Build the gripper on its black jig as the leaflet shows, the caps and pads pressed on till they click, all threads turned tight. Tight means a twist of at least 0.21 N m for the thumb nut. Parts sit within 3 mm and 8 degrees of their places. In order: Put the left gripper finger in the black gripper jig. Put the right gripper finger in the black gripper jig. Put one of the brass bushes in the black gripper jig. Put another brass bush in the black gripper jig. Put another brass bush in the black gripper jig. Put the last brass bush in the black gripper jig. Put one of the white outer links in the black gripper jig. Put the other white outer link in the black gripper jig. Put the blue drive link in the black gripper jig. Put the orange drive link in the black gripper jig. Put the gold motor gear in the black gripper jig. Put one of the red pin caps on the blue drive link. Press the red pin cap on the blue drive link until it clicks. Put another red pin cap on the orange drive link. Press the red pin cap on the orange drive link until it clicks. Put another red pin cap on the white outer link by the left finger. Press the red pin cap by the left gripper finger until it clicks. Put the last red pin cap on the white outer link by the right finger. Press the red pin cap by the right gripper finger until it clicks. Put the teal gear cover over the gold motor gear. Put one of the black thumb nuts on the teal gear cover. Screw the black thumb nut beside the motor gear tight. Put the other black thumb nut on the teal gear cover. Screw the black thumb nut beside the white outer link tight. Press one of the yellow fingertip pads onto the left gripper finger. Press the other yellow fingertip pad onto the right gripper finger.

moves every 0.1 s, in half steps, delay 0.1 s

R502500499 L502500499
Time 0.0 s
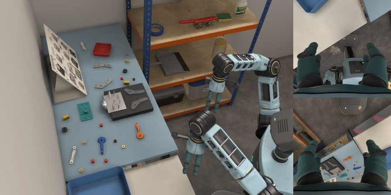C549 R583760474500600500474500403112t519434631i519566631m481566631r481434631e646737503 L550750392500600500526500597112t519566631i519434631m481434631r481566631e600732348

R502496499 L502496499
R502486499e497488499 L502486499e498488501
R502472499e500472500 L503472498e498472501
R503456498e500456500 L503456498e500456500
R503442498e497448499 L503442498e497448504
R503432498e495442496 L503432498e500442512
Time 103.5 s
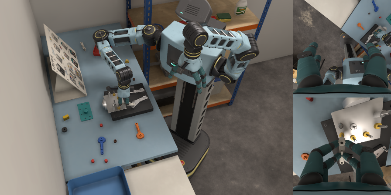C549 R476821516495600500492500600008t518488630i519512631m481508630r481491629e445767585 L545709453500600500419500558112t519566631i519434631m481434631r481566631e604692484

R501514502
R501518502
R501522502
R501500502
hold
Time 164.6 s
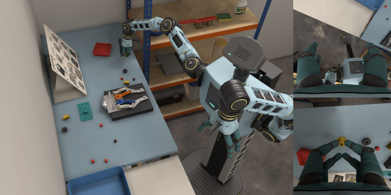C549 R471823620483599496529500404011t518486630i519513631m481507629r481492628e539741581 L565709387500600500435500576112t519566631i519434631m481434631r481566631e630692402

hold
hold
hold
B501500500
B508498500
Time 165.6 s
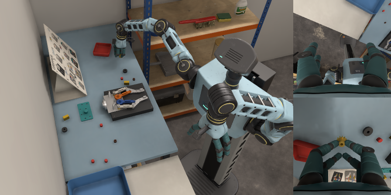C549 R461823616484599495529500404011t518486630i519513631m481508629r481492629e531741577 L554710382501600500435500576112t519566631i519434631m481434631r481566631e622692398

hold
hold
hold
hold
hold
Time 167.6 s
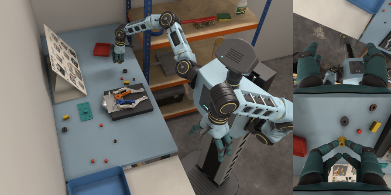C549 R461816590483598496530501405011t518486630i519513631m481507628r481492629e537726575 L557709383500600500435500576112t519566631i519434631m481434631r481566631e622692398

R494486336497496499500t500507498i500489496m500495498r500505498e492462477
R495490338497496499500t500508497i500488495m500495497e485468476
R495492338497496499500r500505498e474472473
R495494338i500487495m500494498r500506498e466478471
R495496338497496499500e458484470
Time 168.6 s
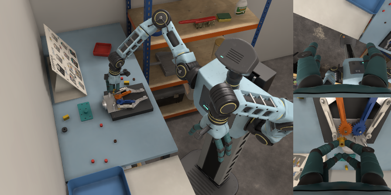C549 R458815529484599495534501406010t518486630i519513631m481506629r481493629e523718563 L557709383500600500435500576112t519566631i519434631m481434631r481566631e622692399

R500512443
R501508470
Rt500507498i500489496m500496498r500504498
Rt500504499i500493498m500501500r500500499
Rt500503499i500495498m500502500r500499500
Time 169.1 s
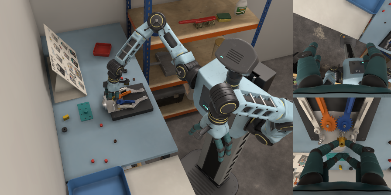C549 R458817521484598494534500406011t518486630i519513631m481506629r481493629e519720562 L557709383500600500435500576112t519566631i519434631m481434631r481566631e622692399

hold
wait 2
Re501514511
Re505536529
R503498501e507558542
Re509570545
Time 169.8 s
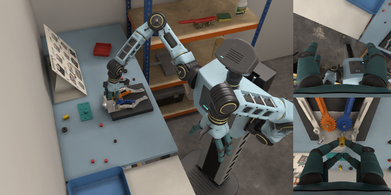C549 R458817521484598494534500406011t518486630i519513631m481508629r481492629e520724565 L557709383500600500435500576112t519566631i519434631m481434631r481566631e622692399

Re509572541
Re508570535
Re507566528
Re506562524
Re503560517
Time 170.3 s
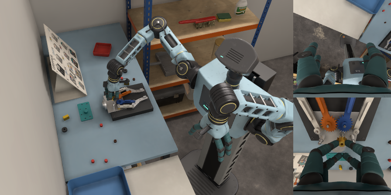C549 R458817521484598494534500406011t518486630i519513631m481508629r481492629e522737572 L557709383500600500435500576112t519566631i519434631m481434631r481566631e622692399

Re504558516
Re505552513
hold
hold
hold
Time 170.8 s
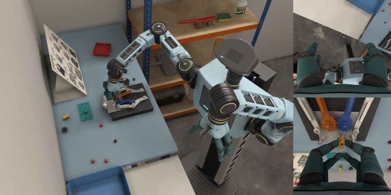C549 R458817521483598494534500406011t518486630i519513631m481508629r481492629e523746575 L557709383500600500435500576112t519566631i519434631m481434631r481566631e622692399

hold
hold
hold
R504500500500504500500
R504502500500506500500e497508499
R506502499500508500500
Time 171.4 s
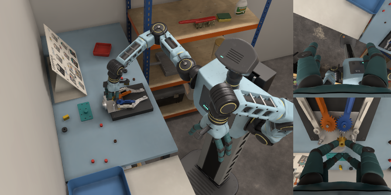C549 R458817521484598494533500406011t518486630i519513631m481508629r481492629e523746575 L557709383500600500435500576112t519566631i519434631m481434631r481566631e622692399

R504502500
R504506500500504500500
R504508500
R503510498
R502512499
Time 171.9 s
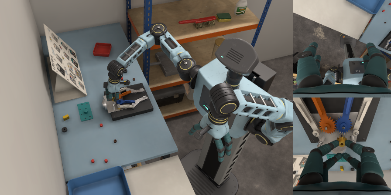C549 R459819521483598495530500405011t518486630i519513631m481508629r481492629e523747575 L557709383500600500435500576112t519566631i519434631m481434631r481566631e622692399

R502512499
R503512501
R503512501
R503512501
R504512500
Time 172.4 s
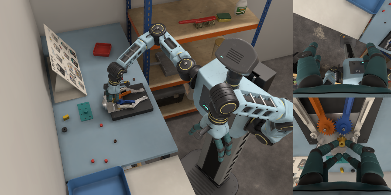C549 R458822521484598495530500405011t518486630i519513631m481508629r481492629e522747574 L557709383500600500435500576112t519566631i519434631m481434631r481566631e622692399

R504512500
R504512500
R502512499
R502512499
R502512499
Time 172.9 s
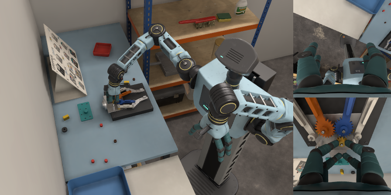C549 R458825521483598495530500405011t518486630i519513631m481508629r481492629e522748574 L557709383500600500435500576112t519566631i519434631m481434631r481566631e622692399

R504508500
hold
Rt501504499i499494498m500499500
Rt501505499i499493498m500497500r500502500
Rt501506498i499491497m500496499r500503499
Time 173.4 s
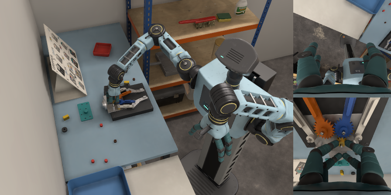C549 R458825521483598495530500405011t518486631i519513631m481507629r481493629e521748574 L557709383500600500435500576112t519566631i519434631m481434631r481566631e622692399

Rt500507497i499490496m500495498r500504498
Rt500504499i500494498m500498499r500502499
R502498499t500500501i500499500m500501500r500499500
Rt500498500i500502500m500503500r500497500
Rt500496500i500504500m500505500r500495500
Rr500496500
hold
R504498500
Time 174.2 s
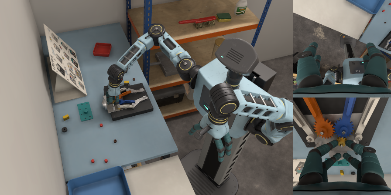C549 R458825521484599495530500405018t518482631i519517631m481511629r481488629e521748574 L557709383500600500435500576112t519566631i519434631m481434631r481566631e622692399

Ri500501500
hold
hold
R503492501
R502484499
R502470499500496500500t500501500m500503501r500497501
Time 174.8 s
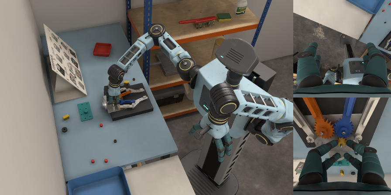C549 R459825521483598495530500405019t518482631i519517631m481512629r481488629e522748574 L557709383500600500435500576112t519566631i519434631m481434631r481566631e622692399

R501458497499488498500t500500501i500501500m500505501r500495501
R499452489499462498500t500499500m500506502r500495502
R496456480499434498500i500502500r500496501
R493464472502412499500t500499500i500501500m500503501r500497501
R491474468502402499500i500501500m500502500
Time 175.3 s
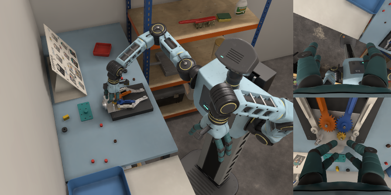C549 R458817519486599491551499414021t518481631i519519631m481517631r481483630e522747574 L557709383500600500435500576112t519566631i519434631m481434631r481566631e622692399

R490482466502398499500m500502500
R490488466502396499500t500499500i500501500r500498500
R490492466503396501500
R490494466503396501500
R492494465503396501500
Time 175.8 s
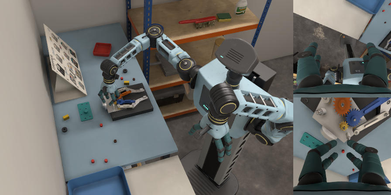C549 R456814513496599486595500468023t518480631i519520631m481519631r481480631e515750570 L557709383500600500435500576112t519566631i519434631m481434631r481566631e622692399

R492498465503394501500m500501500
R492500465503394501500
R492502465501396502500t500499500i500501500r500499500
R493502467502396503500
R492504465502396503500
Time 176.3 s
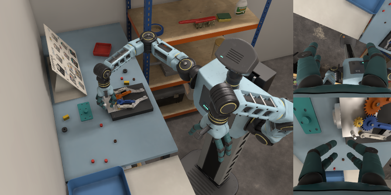C549 R454815506506599488592499539025t518479631i519520631m481520631r481480631e507754563 L557709383500600500435500576112t519566631i519434631m481434631r481566631e623692399

R492506465502396503500
R490510466502396503500m500501500
R492512465502396503500e469516460
R492516465500396504500e470510459
R492520465500396504500
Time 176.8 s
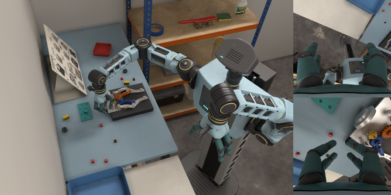C549 R452817499511599495543500590025t518479631i519521631m481521631r481479631e501758555 L557709383500600500435500576112t519566631i519434631m481434631r481566631e623692399

R493526467500398504500
R495532471500408504500
R497536474500422504500
R498538480499442503500
R499534487499462503500
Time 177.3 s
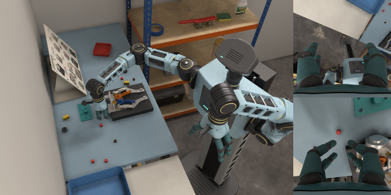C549 R450823493510600501481500598025t518479631i519521631m481521631r481479631e497761548 L557709383500600500435500576112t519566631i519434631m481434631r481566631e623692399

R501524493
R503512496499490503500
hold
hold
R503498501500500500500
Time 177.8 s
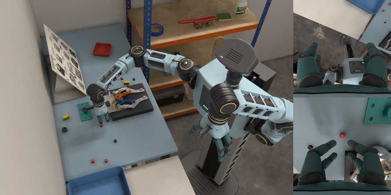C549 R450827492508600502468500595025t518479631i519521631m481521631r481479631e497762547 L557709383500600500435500576112t519566631i519434631m481434631r481566631e623692399

hold
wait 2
R502502499
R502510499
R503522501
R504534500501500502500
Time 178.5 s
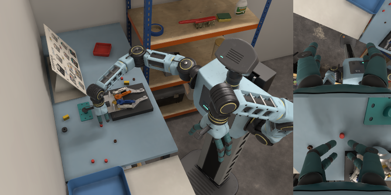C549 R450828492509600502468501595025t518479631i519521631m481521631r481479631e496762547 L557709383500600500435500576112t519566631i519434631m481434631r481566631e623692399

R504542500
R504544500
R504540500
R504532500500500500500t500505500i500495500m500495500r500505500
R503520501m500490500r500509500
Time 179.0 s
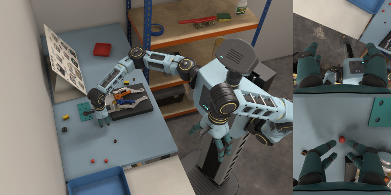C549 R450836492508600503468500595025t518479631i519521631m481521631r481479631e496765546 L557709383500600500435500576112t519566631i519434631m481434631r481566631e623692399

R503512501t500505500i500495500m500495500r500504500
R503506501t500505500i500495500m500495500r500504500
Rt500501500i500499500m500499500r500501500
Rt500503498i500494498m500494498r500506498
Rt500506497i500490496m500490496r500510496
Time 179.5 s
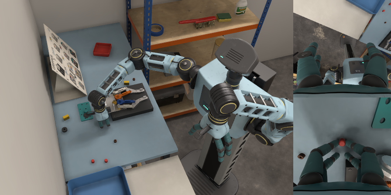C549 R450839492508600503468500595014t518485631i519515631m481513631r481486631e496765545 L557709383500600500435500576112t519566631i519434631m481434631r481566631e623692399

Rt500508497i500487495m500488495r500512495
hold
R502498499
Rr500505498
R502496499
R502490499
R507478501
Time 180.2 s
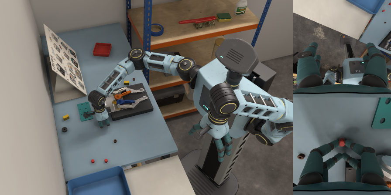C549 R450839492508600503468500595011t518486630i519514631m481506628r481493628e496765545 L557709383500600500435500576112t519566631i519434631m481434631r481566631e623692399

R512464500
R539452504500498500500
R579442506500496500500
R617440517500494500500
R642444529500492500500
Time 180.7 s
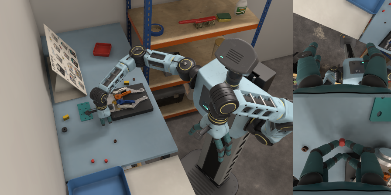C549 R457831493508600503467500594011t518486630i519514631m481506628r481493628e500761553 L557709383500600500435500576112t519566631i519434631m481434631r481566631e623692399

R648450548501490497500
R643458572501490497500
R627464597501490497500e603442591
R609470618501490497500e624436587
R587478623500492496500e631442576
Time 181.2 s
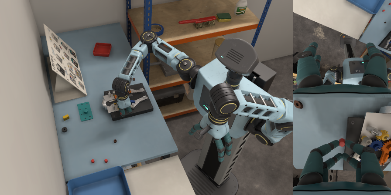C549 R483822505506600503461499592011t518486630i519514631m481506628r481493628e518749572 L557709383500600500435500576112t519566631i519434631m481434631r481566631e622692399

R566488619500492496500
R547498597
R530506570501496497500
R517510543
R510506522
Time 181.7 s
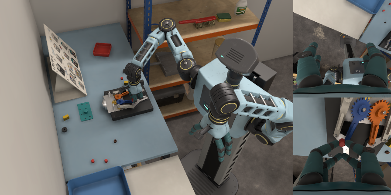C549 R494820526507600503457500590011t518486630i519514631m481506628r481493628e537741580 L557709383500600500435500576112t519566631i519434631m481434631r481566631e622692399

hold
hold
hold
hold
hold
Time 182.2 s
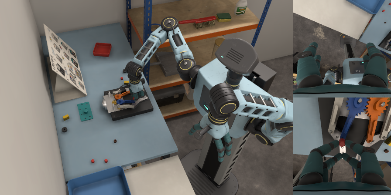C549 R494821527508600504457500590011t518486630i519514631m481506628r481493628e538741580 L557709383500600500435500576112t519566631i519434631m481434631r481566631e622692399

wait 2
R501502502
hold
R501504502
R500504500
R502506499
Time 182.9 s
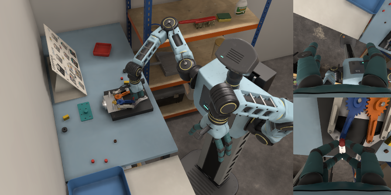C549 R494822528508600504457500590011t518486630i519514631m481506628r481493628e538741580 L557709383500600500435500576112t519566631i519434631m481434631r481566631e622692399

R502510499
R503510501
R503512501
R503510501
R503510501
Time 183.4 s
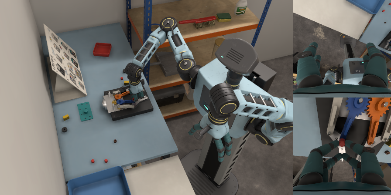C549 R494824528508600504457500590011t518486630i519514631m481506628r481493628e537741580 L557709383500600500435500576112t519566631i519434631m481434631r481566631e622692399

hold
hold
hold
hold
hold
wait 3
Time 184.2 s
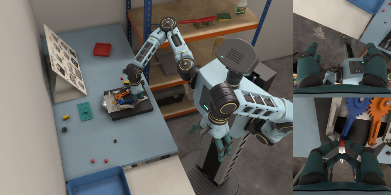C549 R494825528508600504457500590011t518486630i519514631m481506628r481493628e536741579 L557709383500600500435500576112t519566631i519434631m481434631r481566631e622692399

Rt500503499i500494498m500497499r500503499
Rt500501500i500499500m500501500r500501500
R503492501t500498500i500502500m500502500r500498500
R504484500t500498501m500501503r500499503
R504478500
R504474500
R504480500502500499500m500496501r500503501
Rt500504498i500497499m500496498r500503498
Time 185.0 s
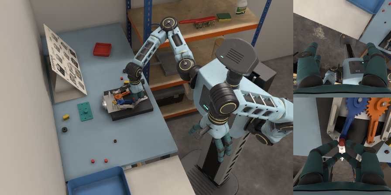C549 R494822528508600504457500590015t518484631i519515631m481508631r481492631e538740580 L557709383500600500435500576112t519566631i519434631m481434631r481566631e622692399

Rt500509497i500489497m500489495r500511495
Rt500503500i500499501m500498500r500503500
R503504501t500503499i500495498m500493497r500507497
R503508501t500507497i500487494m500486493r500514493
R503510501t500511495i500481491m500480489r500519489
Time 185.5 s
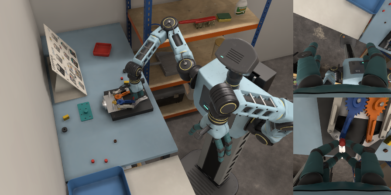C549 R494821528508600504457500590012t518486631i519515631m481506631r481494631e537741580 L557709383500600500435500576112t519566631i519434631m481434631r481566631e622692399

R502512499
R502510499r500519490
R502508499
hold
hold
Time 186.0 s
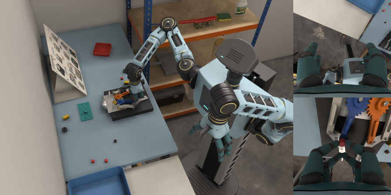C549 R494824528508600504457500590010t518487630i519514630m481505631r481495631e536741579 L557709383500600500435500576112t519566631i519434631m481434631r481566631e622692399

hold
R504502500
R504506500
hold
hold
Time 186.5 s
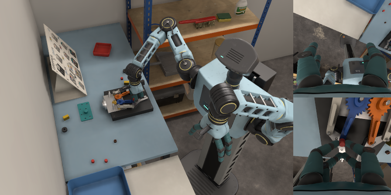C549 R494824528508600504457500590010t518487630i519514630m481505631r481495631e536741579 L557709383500600500435500576112t519566631i519434631m481434631r481566631e622692399

hold
hold
R503502501
R503504501498500501500
R502504499
